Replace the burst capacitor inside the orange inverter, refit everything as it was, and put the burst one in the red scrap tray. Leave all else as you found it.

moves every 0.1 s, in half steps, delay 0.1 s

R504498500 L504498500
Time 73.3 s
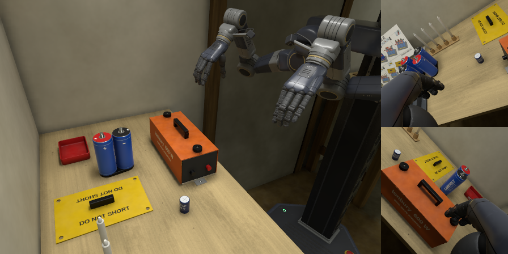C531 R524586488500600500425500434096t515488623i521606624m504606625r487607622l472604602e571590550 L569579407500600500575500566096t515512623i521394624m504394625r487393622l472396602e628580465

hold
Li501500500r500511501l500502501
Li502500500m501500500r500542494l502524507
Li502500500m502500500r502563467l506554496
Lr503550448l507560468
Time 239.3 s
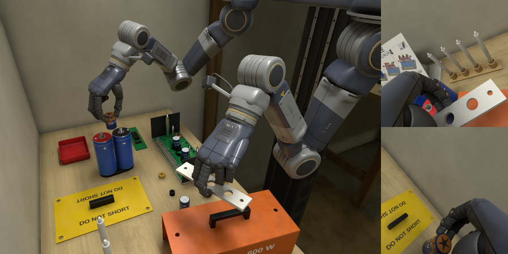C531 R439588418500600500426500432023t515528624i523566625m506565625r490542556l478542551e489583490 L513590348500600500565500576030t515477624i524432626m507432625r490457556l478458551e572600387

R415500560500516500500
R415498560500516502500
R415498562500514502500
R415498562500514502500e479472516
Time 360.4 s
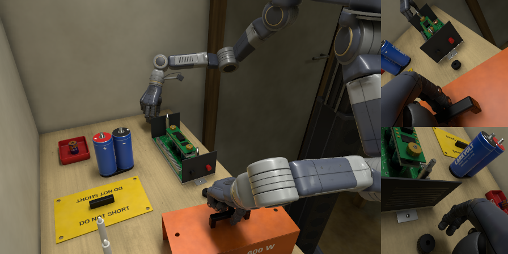C531 R464636499499600500468500405044t515518624i523576625m506576625r490540566l478539559e544582538 L526620353500600500538500408007t515465625i524444626m506444626r490460566l478461559e603586349

L502482500
L502464502i498508498m500504499r500500497
L502436502r500500497l501500497e493478472
L502414502i498507498m499504498r500500497e490466461
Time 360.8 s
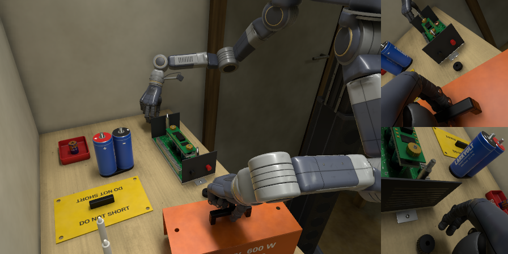C531 R464636498499600500469500405044t515518624i523576625m506576625r490540566l478539559e544582538 L526613353500600500538500408006t514465625i524445626m507444626r491460562l479461556e602584347

L502394504r500500497e491448449
L499388508500498500500i499506498l500499498e495434442
L494398525500488500500e496440452
L488414545500476500500t503491498m500502499r499499498e491464473
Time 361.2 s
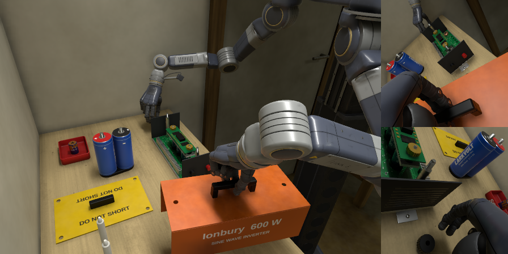C531 R464636498499600500469500405044t515518624i523576625m506576625r490540566l478539559e544582538 L525591355500600500542500409006t514465625i524445626m506445625r491460559l479460553e601572336

L484440562502470500500e489490491
L480466570502466500500l500499499e488504501
L478484572500464500500e487514507
R502498502 L478492572500462502500t503490497m500503498r500498499e483514510
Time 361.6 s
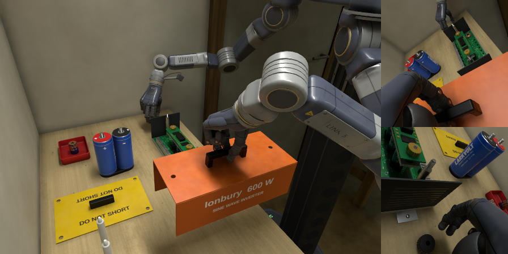C531 R464636498499600500469500405044t515518624i523576625m506576625r490540566l478539559e544582538 L521583369500600500563500422006t515466625i525445626m506444626r490459558l479459552e599572336

L478494570500462502500e479510508
L478494570500464500500e468508505
L478494570502464500500e460504504
L478494572502464500500e452500502
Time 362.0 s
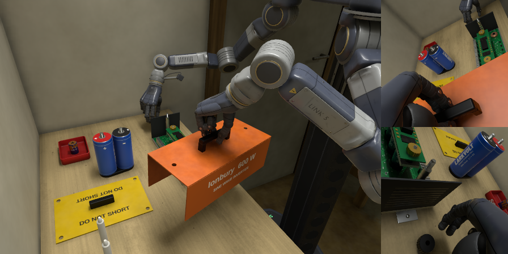C531 R464636499499600500469500405044t515518624i523576625m506576625r490540566l478539559e544582538 L516583383500600500580500440006t515465625i525445626m507444625r490458557l479459552e594573337

L480492572500462500500
L480492570500462502500
L478492570500464502500
L478492570500464500500
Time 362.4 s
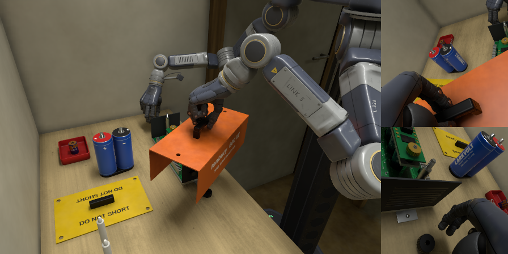C531 R464636499499600500469500405044t515518624i523576625m506576625r490540566l478539559e544582538 L510583400500600500594500467006t515465625i525445626m507444625r490458557l479459552e577573340

L480492570500462500500
L480494570500462502500
L480494570500464502500
L478492570500464500500e407478565
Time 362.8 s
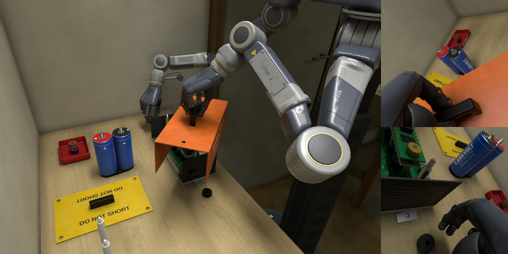C531 R464636499499600500469500405044t515518624i523576625m506576625r490540566l478539559e544582538 L506582414500600500600500491006t515465625i525445626m507444625r490458557l479459552e561570347

L478492570502462500500e414476574
L480492568500462502500e425478581
L480494568500464500500e436480586
L480492570500464500500e444480591
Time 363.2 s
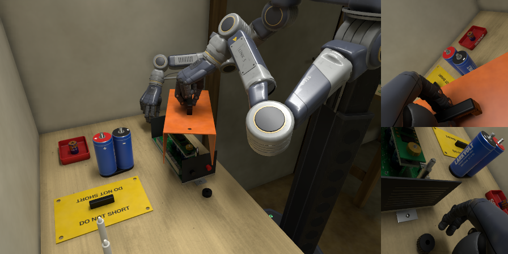C531 R464636499499600500469500405044t515518624i523576625m506576625r490540566l478539559e544582538 L500582431500600500597500523006t515465625i525445627m507444625r490458557l479459552e540565368

L480492570500464500500e448466587
L482494568500466502500e448438573
L483500558500470502500i498507497m500502499e459440560
L486506545500474502500e474458551
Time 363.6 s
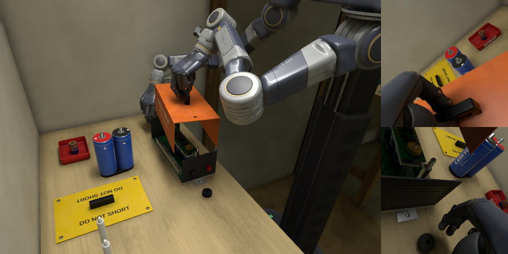C531 R464636499499600500469500405044t515518624i523576625m506576625r490540566l478539559e544582538 L495582446500600500588500547006t515465625i525445626m507444625r490458557l479459552e529555386

L494518525502486500500e488476525
L501526506502496500500e496486498
L504528496e501498490
L504522496e503506494
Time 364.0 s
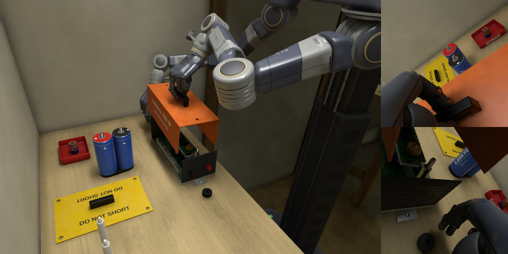C531 R464636499499600500469500405044t515518624i523576625m506576625r490540566l478539559e544582538 L494588450500600500585500553006t516465625i524445626m507444625r490458557l479459552e528552388

L504510496e502506498
L504500498e500502498
Le500498500
hold
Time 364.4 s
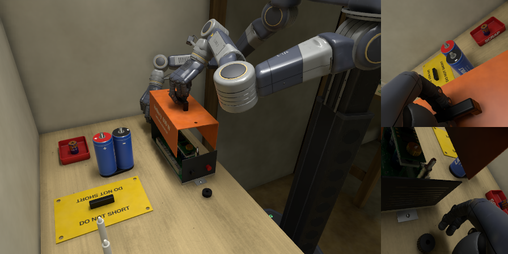C531 R464636499499600500469500405044t515518624i523576625m506576625r490540566l478539559e544582538 L494591450500600500585500553006t515465625i524445626m507444625r490458557l479459552e528553388

hold
L506498499500496500500
L510500499500492500500
L510502501500492502500
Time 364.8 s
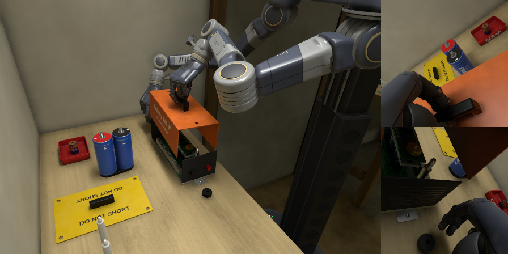C531 R464636499499600500469500405044t515518624i523576625m506576625r490540566l478539559e544582538 L494591450500600500583500555006t515465625i524445626m507444625r490458557l479459552e528554389

L508504499500494502500
L506506499500496500500
L504508498
L504508498
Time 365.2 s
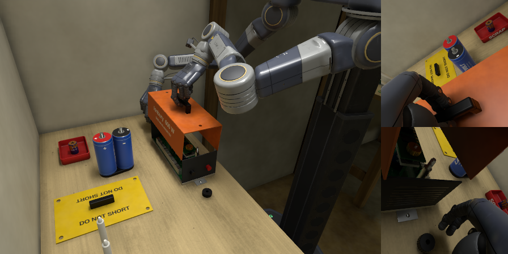C531 R464636499499600500469500405044t515518624i523576625m506576625r490540566l478539559e544582538 L495594450500600500582500558006t515465625i524445626m507444625r490458557l479459552e529555389

L502508498
hold
hold
hold
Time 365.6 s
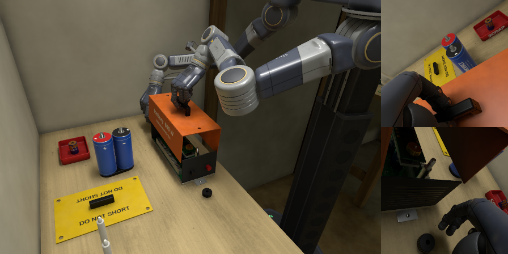C531 R464636499499600500469500405044t515518624i523576625m506576625r490540566l478539559e544582538 L495596450500600500582500558006t515465625i524445626m507444625r490458557l479459552e529556389

L504494498
L504496498
L504508498
L502520496
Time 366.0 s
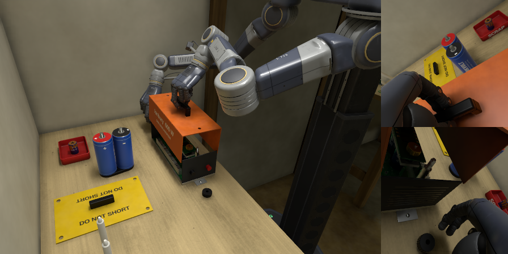C531 R464636499499600500469500405044t515518624i523576625m506576625r490540566l478539559e544582538 L495596450500600500582500558006t515465625i524445626m507444625r490458557l479459552e529556389

L502530496e505512493
L502536496e506512495
L502538498e506514495
L500536498e508516497
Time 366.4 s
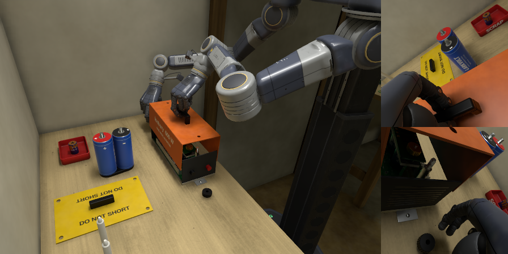C531 R464636499499600500469500405044t515518624i523576625m506576625r490540566l478539559e544582538 L495606450500600500582500558006t515465625i524445626m507444625r490458557l479459552e531560388

L500530496e506512497
L502522498
L504508498
L504498498
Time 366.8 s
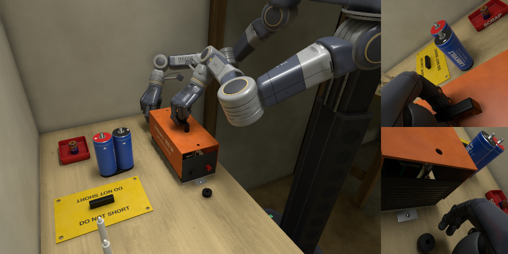C531 R464636499499600500469500405044t515518624i523576625m506576625r490540566l478539559e544582538 L494612449500600500582500558006t515465625i524445626m507444625r490458557l479459552e532563388

hold
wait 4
L502492496
hold
hold
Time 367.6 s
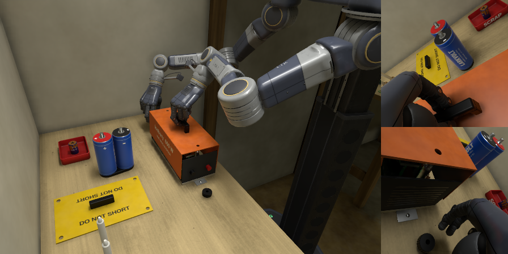C531 R464636499499600500469500405044t515518624i523576625m506576625r490540566l478539559e544582538 L494611449500600500582500558006t515465625i524445626m507444625r490458557l479459552e532563388

hold
L504502500
L502510502500502500500
L502516502
L502516500
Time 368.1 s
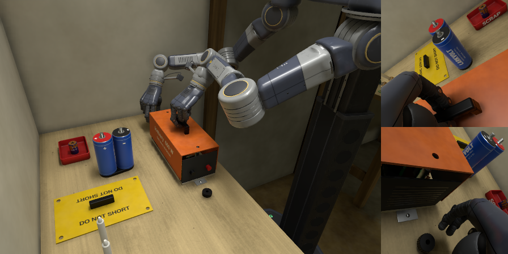C531 R464636499499600500469500405044t515518624i523576625m506576625r490540566l478539559e544582538 L494614449500600500582500557006t515465625i524445626m507444625r490458557l479459552e533563388

L504514498
L504512498
L502506498
hold
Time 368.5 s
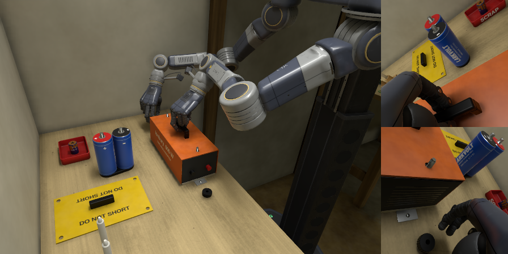C531 R464636499499600500469500405044t515518624i523576625m506576625r490540566l478539559e544582538 L494618449500600500582500557006t515465625i524445626m507444625r490458557l479459552e534565388

hold
L504500498t501495499i499503499m500501500
Lt500501500i500501500m500501500
Lt500502500i500498500m500498500
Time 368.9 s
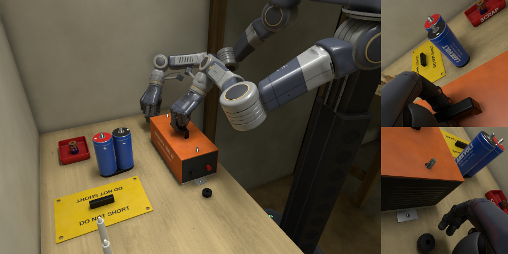C531 R464636499499600500469500405044t515518624i523576625m506576625r490540566l478539559e544582538 L494618449500600500582500557006t515465625i524444626m507444625r490458557l479459552e534565388

Lt500503500i500497500m500497500
Lt500504500i500496500m500495500
Lt500507500i500491500m500492500r500500502l500501502
Lt500514500i499484500m500485500
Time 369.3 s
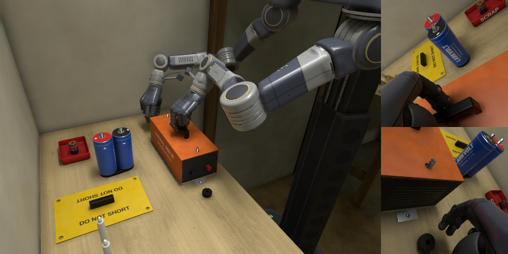C531 R464636499499600500469500405044t515518624i523576625m506576625r490540566l478539559e544582538 L494618449500600500582500557014t515469625i525441626m507440625r490458557l479459552e534565388

Lt500513500i499484499m500485500r500503504l500501505
Lr500503504
Lr500502504l500501504
Li500499500l501501502
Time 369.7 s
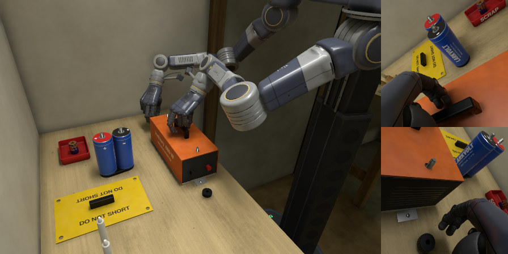C531 R464636499499600500469500405044t515518624i523576625m506576625r490540566l478539559e544582538 L494618449500600500582500557044t515482625i524424625m507424625r490461562l478461557e534565388

Lr500500502l501500502
hold
Lr500499501
R504500498 L502488500r500499501
R503504494 L502466500m499500500r500499501e490482501
R505508491 L504452496e488476497
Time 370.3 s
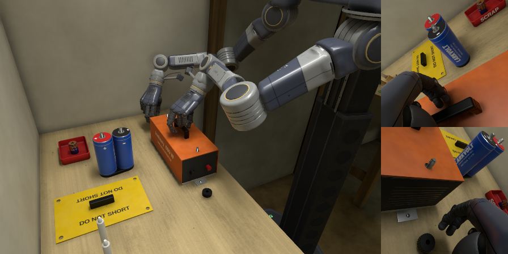C531 R464636499499600500468500405044t515518624i523576625m506576625r490540566l478539559e544582538 L494616450500600500582500557045t515483625i524423625m507423625r490460565l479461559e533564388

R505508491 L505448489e491480493
R505508493500500500500 L515464468500502500500e501492470
R505506493 L530494437500506500500e518508434
R505504491 L540518412500506500500e536518408
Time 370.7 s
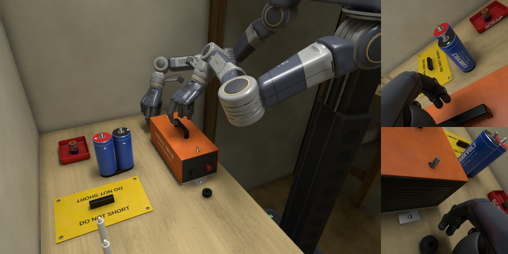C531 R464638498500600500468500405044t515518624i523576625m506576625r490540566l478539559e545583537 L495608447500600500582500557045t515483625i524423625m506423625r490460566l479461560e532561385

R503502492 L543524404500506500500e547518401
R504502496 L545524403500508500500e555512401
L544524406500508500500e561504402
L542524408500508500500e570496405
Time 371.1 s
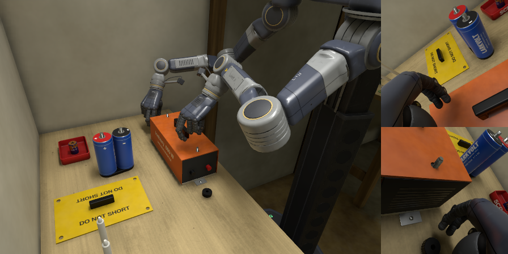C531 R465640496500600500468500405044t515518624i523576625m506576625r490540566l478539559e545583537 L505613424500600500586500551045t515483625i524423625m506423625r490460566l479461560e546565358

L542526408500508500500e578488409
L540540414498506500500e579488420
L535560424498504500500e573490439
R502498500 L525574447500504498500e555498463
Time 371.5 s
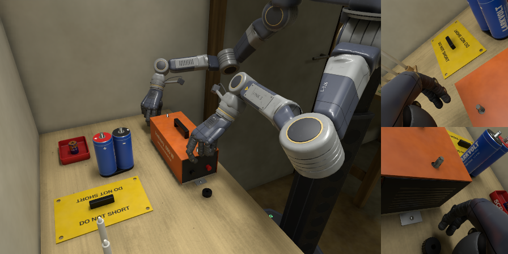C531 R465640496500600500468500405044t515518624i523576625m506576625r490540566l478539559e545583537 L514621405499600500589501546045t515483625i524423625m506423625r490460566l479461560e563563341

L513578471e531510487
L507570487e514518503
L504550496e505516508
L502528500
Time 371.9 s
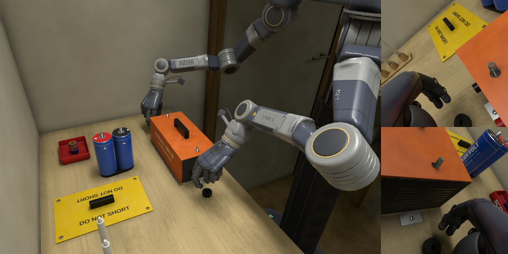C531 R465640496500600500468500405044t515518624i523576625m506576625r490540566l478539559e545583537 L517637399500600500589500545045t515483625i524423625m506423625r490460566l479461560e568566340

hold
hold
hold
hold
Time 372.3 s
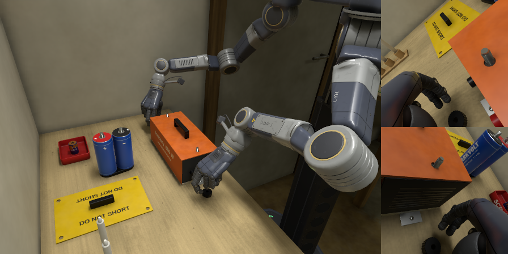C531 R465640496500600500469500405044t515518624i523576625m506576625r490540566l478539559e545583537 L517639399500600500589500545045t515483625i524423625m506423625r490460566l479461560e568566340

hold
L500500502
hold
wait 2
R504512500 L502514498
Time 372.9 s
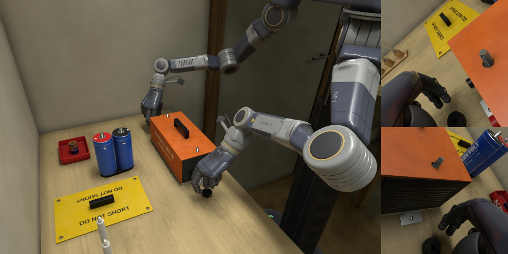C531 R465640496500600500469500405044t515518624i523576625m506576625r490540566l478539559e545583537 L516640399500600500589500545045t515483625i524423625m506423625r490460566l479461560e567566340

R504526500 L502528498
R504530498500500498500 L502530500
R502524500 L502524500
R502514500 L504514500
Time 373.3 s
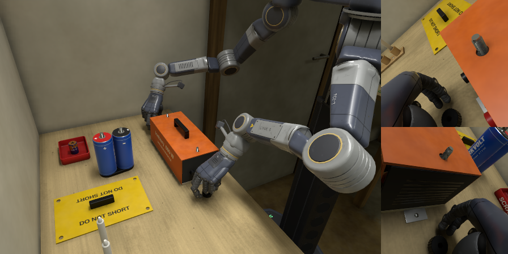C531 R465646496501600500469500405044t515518624i523576625m506576625r490540566l478539559e545584535 L516646399500600500589500545045t515483625i524423625m506423625r490460566l479461560e568569342

hold
hold
hold
Rt500506500i500495500m500495500 Lt500494500i500505500m500505500
L500498500
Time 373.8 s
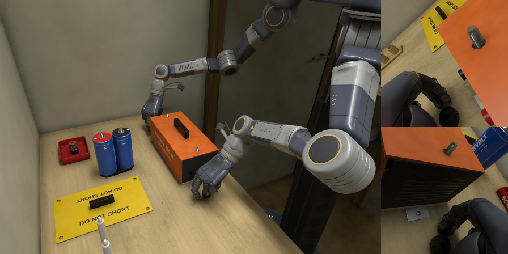C531 R465646496501600500469500405041t515519624i523575625m506575625r490540566l478539559e545584535 L517646399500600500589500545043t515482625i524425625m506424625r490460566l479461560e568569342

Rt500506500i500495500m500495500 Lt500494500i500505500m500505500
Rt500505500i500495500m500495500 Lt500494500i500505500m500505500
Rt500504500i500495500m500495500 Lt500495500i500505500m500505500
Rt500504500i500495500m500495500 Lt500494500i500505500m500505500
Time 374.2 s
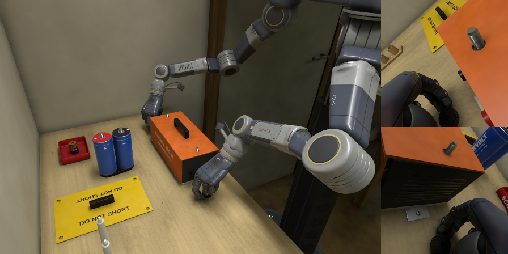C531 R465646496501600500469500405028t515526625i523568625m506568625r490540566l478539559e545584535 L516646399500600500589500545028t515474625i524431625m506431625r490460566l479461560e568569342

Rt500499500i500495500m500499500 Lt500499500i500501500m500505500
Rt500504499i500499499m500499499 Lt500496499i500502500m500501500
Rt501510498i500497499m500496499r500500498l501500499 Lt501490497i499504499m500503498r500500499l500500499
Rt501515497i499496499m500494498r500500497l501500497 Lt501485495i499506498m500505497r500500497l500500497
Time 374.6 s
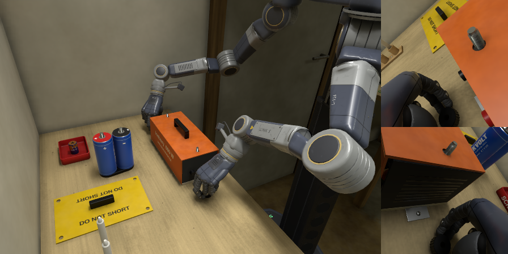C531 R465646496501600500469500405027t515525625i524567625m506567625r490540566l478539559e545584535 L516646399500600500589500545027t515474625i524432626m506433626r490460566l479461560e568569342

R502490500t501513497i499495499 L502494500t501486496
R502476500t501513496i499493498m500493497r500500497l501500497 L502484500i499507498m500507498r500500497l501500497
R502454502i499492498m500492497r500500497 L502472500i499508498r500500497l501499498e493486493
R502432500l500500498 L502464500l501499498e493482491
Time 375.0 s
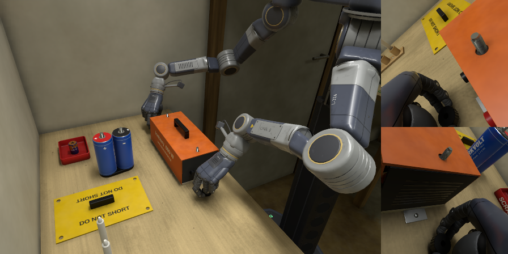C531 R465641496500600500469500405024t515527624i524567625m506567625r490540561l479539556e545584536 L516643399500600500589500545025t515472624i524432625m506433625r490460562l479460556e568568341

R502416500500498500500t501514497r500500497l500500498 L502454500r500500497l500500498e495482490
R504406498500496500500l500500498 L502440500t500486497l500500498e497478488
R509408491500482500500t501515496r500501497l500501498 L502432504r500499497l500500498e493478491
R520420478500456500500l500501498 L499428508500496502500l500499498e486484499
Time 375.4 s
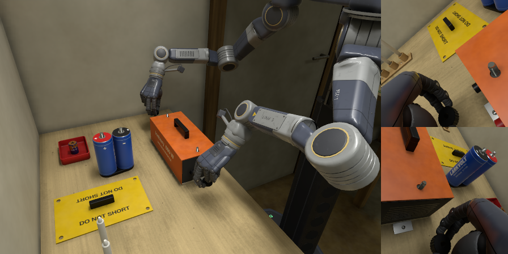C531 R466622496500600500475500403024t515527624i524566625m506566625r491540558l479540553e543579540 L516630399500600500589500545025t515472624i524433625m506433625r491460559l479460553e567563339

R527440467500438500500 L494432521500492500500t501485496e471498515
R527464465500432500500r499501499l500501499 L487440535500486500500m500507497r499499499l500499499e455512534
R529482465500430498500 L482450548500480500500e443522553
R529486465500430498500 L481460556500476500500e438524570
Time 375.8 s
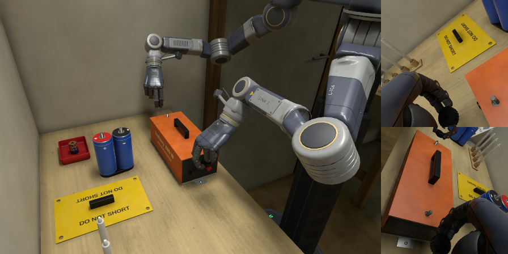C531 R471613488500600500524500403024t515527624i524566625m506567625r490541557l478541551e532571538 L513617406500600500584500554025t515472624i524433625m506433625r490458557l478459552e558565345

R531488465500430498500r500502499l500501499 L481468560500476500500r500499499l500499499e439522576
R531488465500430500500 L483472558500478500500
R529490467500434500500 L486480545500480500500
R526496472500444500500 L491496531500486500500
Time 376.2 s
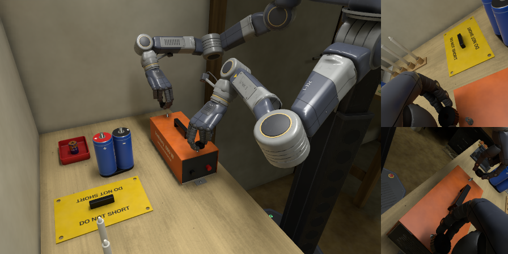C531 R477610481500600500570500429024t515527624i524566625m506567625r490543556l478542551e523565531 L509611418500600500573500568025t515472624i524433625m506433625r490458556l478458551e546569361

R518506478500460500500 L495508516500492502500
R511516489 L499514506
R504516498 L502512502
R502510500
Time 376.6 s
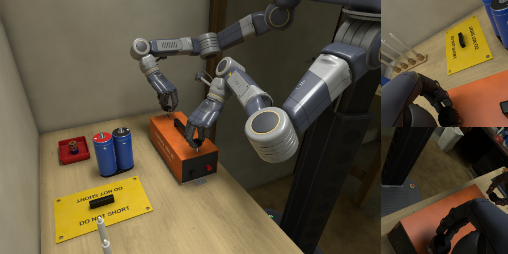C531 R480613478500600500582500442024t515527624i524566625m506567625r490543556l478542551e521564527 L508613421500600500571500571025t515472624i524433625m506433625r490458556l478458551e545570365

R502502500500500500500
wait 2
L502498498
hold
L502498498
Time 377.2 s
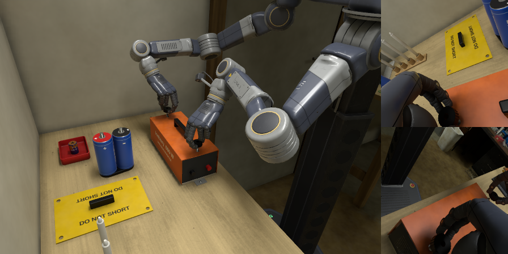C531 R479614478500600500582500442024t515527624i524566625m506567625r490543556l478542551e521565527 L508613421500600500571500570025t515472624i524433625m506433625r490458556l478458551e546571365

hold
R504498500
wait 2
R502504500 L504506500
R502510498e496494498 L504510502
R502512498 L502512502
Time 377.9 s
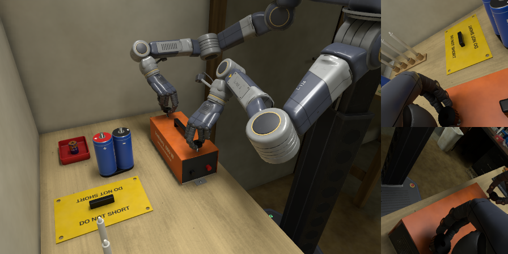C531 R480615478500600500582500442024t515527624i524566625m506567625r490543556l478542551e521565527 L509615421500600500571500570025t515472624i524433625m506433625r490458556l478458551e546571365

R502508500 L502510502
R504506500
hold
R502498500
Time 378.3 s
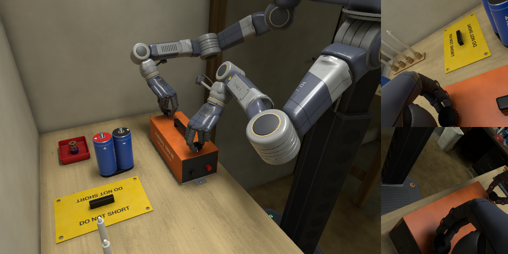C531 R479616478500600500582500442024t515527624i524566625m506567625r490543556l478542551e521565527 L509616421499600500571500570025t515472624i524433625m506433625r490458556l478458551e546572365

hold
R502498500 L502500498
R502506500 L502506498
R502510500500508500500 L502512500500508500500e499492492
R504508500500548500500 L502508500500550500500e508470453
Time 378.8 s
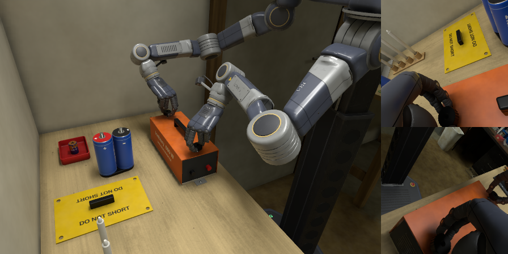C531 R479618478500600500580500440024t515527624i524566625m506567625r490543556l478542551e522565527 L508618421500600500573500569025t515472624i524433625m506433625r490458556l478458551e546571364

R502502500500592500500 L502502498500594500500e524442411
R504502500500614500500 L504500498500612500500
R502500500498610500500 L504500498500608500500e540414406
R502500500498568500500 L504500498500568500500
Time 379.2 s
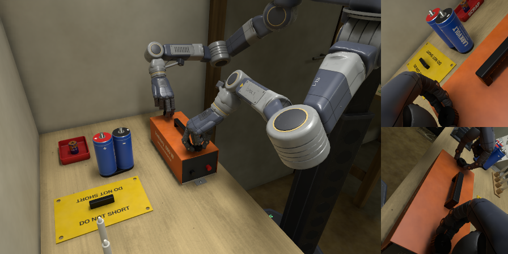C531 R480618478500600500527500404024t514527624i524566625m506567625r490543556l478542551e533575535 L509618421500600500599500510024t516472624i524433625m506433625r490458556l478458551e551561349

R500500500500524502500 L504500500500526500500
hold
R502500500500500500500
hold
